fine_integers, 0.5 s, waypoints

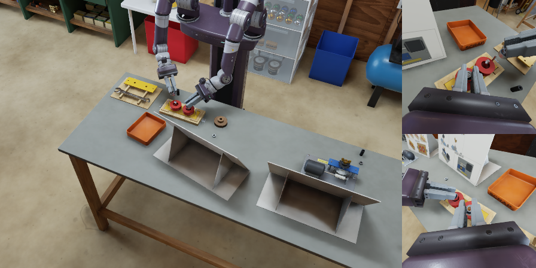R 510 -62 127, 60 59 -54, 70 -71 0, 15. L 526 34 86, 60 -59 -53, -70 -71 0, 14. Base. Camera 1758 641 1452, -60 -26 -76, -41 91 1
50999,-6221,12697,-22902,-9408,-12586,1474,52599,3407,8574,22852,-9423,12635,1381,0,0,0

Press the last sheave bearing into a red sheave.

51012,-6206,12694,-22899,-9395,-12568,11,52594,3465,7274,22879,-9422,12629,0,-11,-5,0
